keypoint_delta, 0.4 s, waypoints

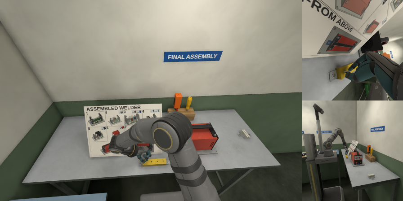R -29 674 310, 19 94 -29, 83 0 56, 2, tips 12 28 105, 13 47 105, 5 37 61. Base. Camera 716, 0 64 77, 100 0 0

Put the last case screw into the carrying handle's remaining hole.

R609386506473500497470500480t500501499i500499500m500500500 B500500500
